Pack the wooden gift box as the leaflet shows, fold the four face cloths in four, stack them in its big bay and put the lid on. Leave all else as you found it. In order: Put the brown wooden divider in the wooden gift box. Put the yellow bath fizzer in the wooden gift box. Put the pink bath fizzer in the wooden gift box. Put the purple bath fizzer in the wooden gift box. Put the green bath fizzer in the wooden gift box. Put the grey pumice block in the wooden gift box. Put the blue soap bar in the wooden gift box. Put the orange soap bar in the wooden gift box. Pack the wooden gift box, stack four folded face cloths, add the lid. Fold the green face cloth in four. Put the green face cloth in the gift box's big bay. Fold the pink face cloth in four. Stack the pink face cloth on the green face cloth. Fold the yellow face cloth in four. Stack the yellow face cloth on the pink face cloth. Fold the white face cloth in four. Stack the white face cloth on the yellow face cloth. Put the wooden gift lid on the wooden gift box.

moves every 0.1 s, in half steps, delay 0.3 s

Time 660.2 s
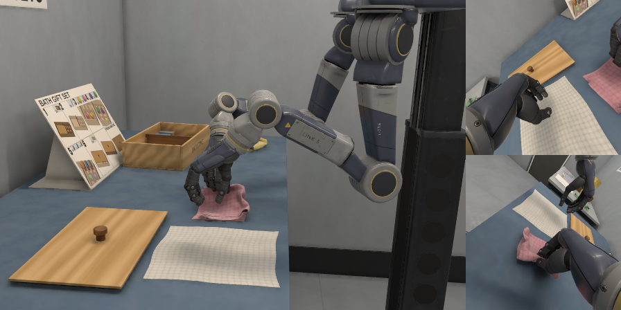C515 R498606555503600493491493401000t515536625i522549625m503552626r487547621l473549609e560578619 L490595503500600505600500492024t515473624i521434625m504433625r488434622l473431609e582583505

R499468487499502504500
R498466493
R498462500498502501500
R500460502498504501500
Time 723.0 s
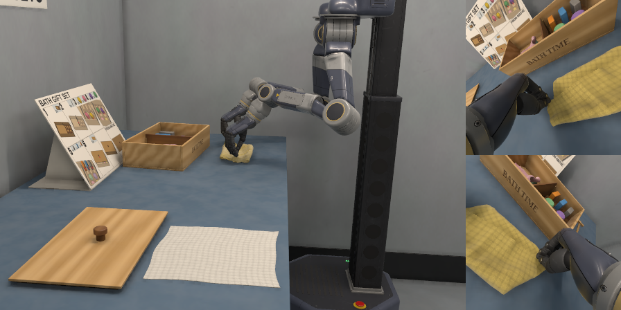C515 R500612726500600497401500487000t513545622i521548625m504548624r487547621l473548609e593583767 L506612671500600503600499506000t514452623i522451625m505450625r487453622l473451609e585568613

Rt503513493i499492496m500498498 Lt502486494i498509496m500504498
Rt502507496i500495498m500500499 L502502500t502493497i499505498m500502499
Rt501498500i500499500m500502501 Lt501501500i500502500m499500500
Rt500496501i499501500 Lt501501500
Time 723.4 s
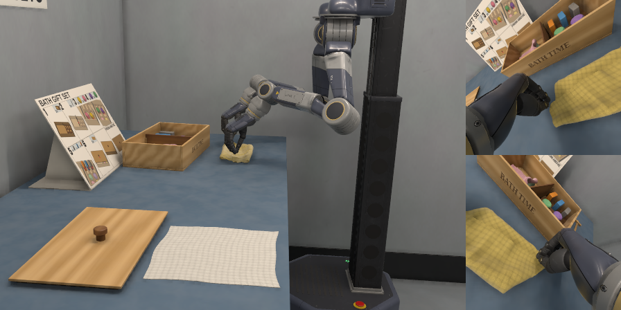C515 R501610726500600497401500488000t513545622i522548625m504548624r487548621l473549609e592583767 L505610671500600503600500504000t514455624i522449626m504450625r487449622l473447609e584568612

Lt501500499
Li500502499
hold
Ri501503501l500501500
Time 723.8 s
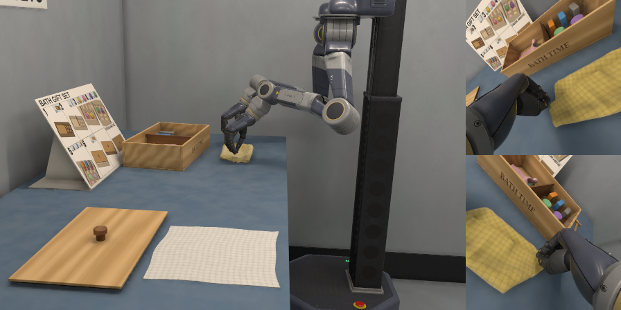C515 R501610726500600497401500488000t514542622i522550626m504550625r487551621l473552609e592583767 L505610671500600504600500504000t514456624i522448626m503449625r487449622l473447609e584568612

R502502499t501496500i502511503m500505500r500505501l499506500 Lt501504501i501496501m500495501r500495500l499495501
R502502499500498500500t501487501i502518503m500513501r500515501l499511500 L504502501500502500500t500516502i500486502m500488501r500485501l500490501
R505502497500496502500t501481501i500519501m500516500r500519501l500516500 Lt500523501i501484500m500484500r500482500l499484500
R507502496500496502500i500519500m500517500r501513499 L506502501500504500500t500519500i500482500m501483499r500487499l500484500
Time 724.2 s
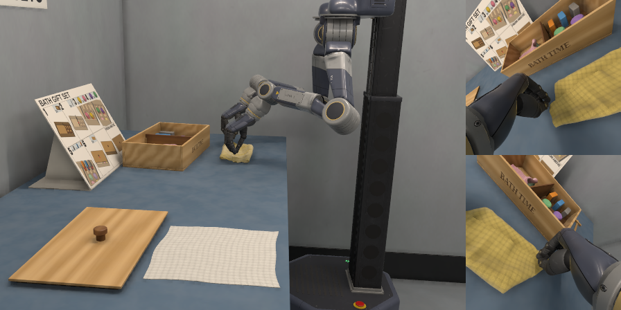C515 R501610726500600497401500488000t513539623i521548625m504550625r487551621l473553609e592583767 L505610671500600503600500504000t514456623i522449626m503449625r487449622l473447609e584568612

R507502496500496502500i499512498r501509499l500509500 L505502503i499489499r500491499
R505502495500496502500l500507500 L505502503500502502500l500493500
R505502495500496502500t501500500i499502499r500503500 L505502503500504502500t501501500
R507502496500496502500t501501501i499500499 L506500501
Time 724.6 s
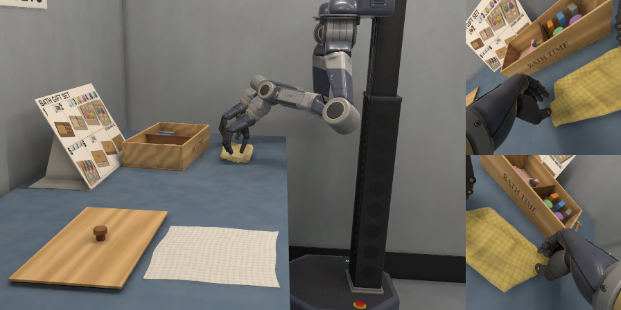C515 R501610726500600497401499486028t514523624i522566627m504566626r487568622l472568610e593583767 L506610672500600503600500502027t514476624i523433626m503434626r487432622l472432610e585567612

R507502496500496502500 L506502501500504500500i499501499
R505502495500496502500 L505502503498504500500
R505504497500496502500 L505504503
R505508497 L505504503500502500500
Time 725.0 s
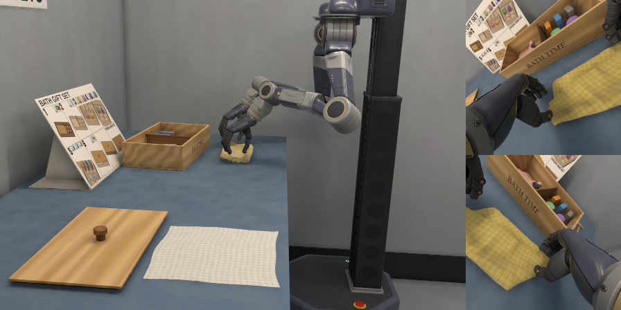C515 R502610724498600496401498483037t514521624i521573626m504572626r488573621l472575610e595583766 L507610672499600503600501500037t515480624i522427626m504428625r487428621l472425610e585567611

R504512499500498500500 L504510501
R504516499 L504514501
R502516500 L503518503
R502516499 L503518505
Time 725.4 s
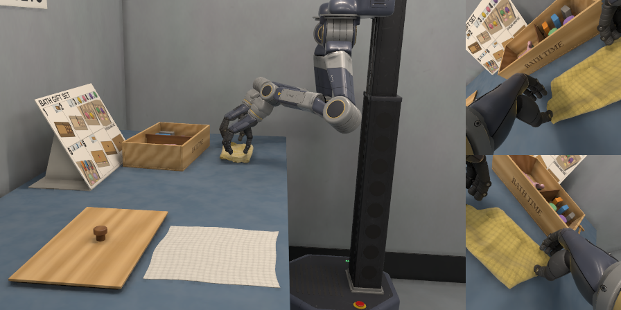C515 R503611724497600496402496481036t515521625i521572625m504572626r488573621l472575610e597583766 L508611673500600503600500498037t515479624i521428625m504428625r487428621l472425610e585566610

R502516499 L503516503
R502514500 L502516500
R502512500 L502514500
R502512500 L502514500
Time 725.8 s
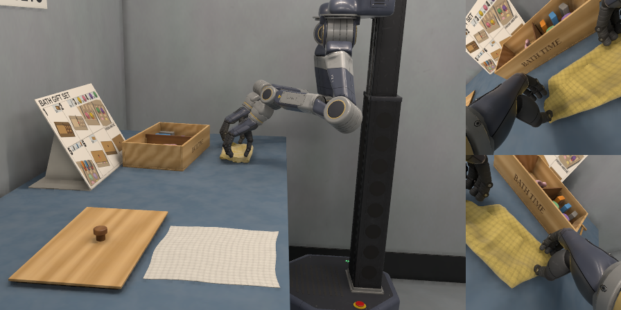C515 R503614723497600496402497480036t515521625i521572625m504572626r488573621l472575610e598583766 L508614673500600503600500498037t515479624i521428625m504428625r487428621l472425610e585566610

R502512500 L500512500
R501510502t500498500 L500508500
Lr500502500l500502500
R502506500t499497500 Lt501495500i500502500m500501500r500505500l500506500
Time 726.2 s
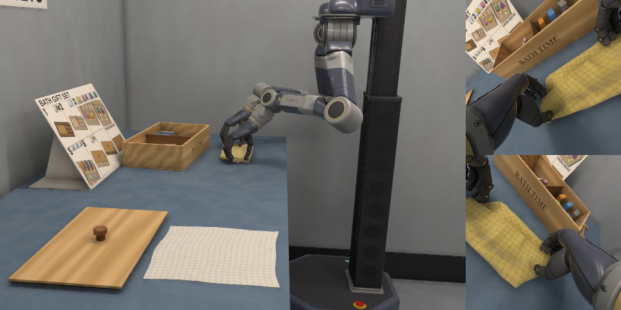C515 R504617723497600496402497480034t515523625i521572625m504572626r488573621l472575610e599583765 L508617673500600503600500498037t515479624i521428625m504428625r487428621l472425610e586566611

Lt501491499i500504500m500502500
Rt499496500 Lt501490498i500505499m500503499
Lt500494499m500503499r500503500l500503499
Lt500499500i500502500r500503500
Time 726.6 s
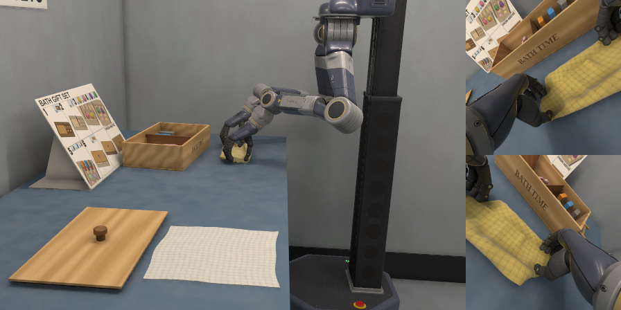C515 R504618723497600496402497480034t516523624i521572625m504572626r488573621l472575610e599583765 L508618673500600503600500498036t515479624i521428625m504428625r487430621l472427610e586567611

Lt500502501i500500501m500501500l500502500
Rt499496501 Lt500503501i500499501m500501501r500502500
Ll500502500
Rt499495501 L502502500r500502500l500502500
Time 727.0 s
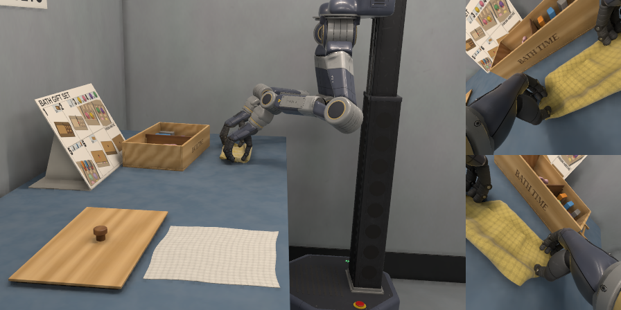C515 R503618723497600496402497480035t515522624i521572625m504572626r488573621l472575610e599583765 L508618673500600503600500498023t516470623i521433624m504431624r487434621l472432609e586567611

Rt499502501i500495500m500494500r500495500l500496500 Lt500496500i500503500m500502500l500502500
R500504500t500503500 L498502501t501485497i500509498m500505499
R498504500t500504500i500495500m500494500r500495500 L496502501t502474490i500515495m500509497r500501500l500501500
R496506499t500505500i500495500m500494500r500495500l500495500 L496502501t503471487i499517494m500510496r500503500l500503500
R496504499i500495500m500494500r500495500l500495500 L496500501i499512496m500509498r500504500l500504500
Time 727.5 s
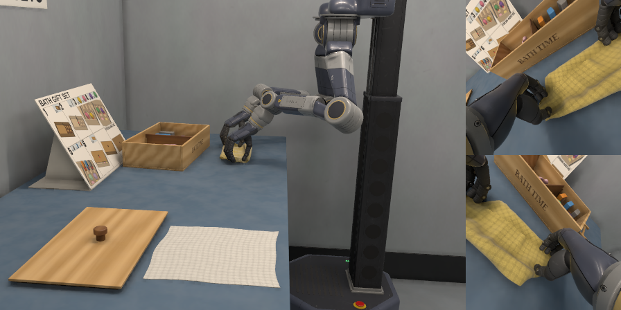C515 R503617723497600496402497480031t515523625i521570625m504569626r488570621l472573610e599583765 L508618673500600503600500498022t516471624i521434625m504433625r487437621l472435609e586567611

R494504499t500501500i500495500m500494500r500495500l500495500 L494500500t502484493
R494506499i500494500m500494500r500495500l500494500 L494502500t502483492i500513495r500503500l500503500
R496506499i500495500m500494500r500495500l500494500 L496502501t503482491i500515495m501505498r500503500l500503500
R496506501i500494500m500494500r500495500l500494500 L496502501t503481491i500516495m501506498r500503500l500503500
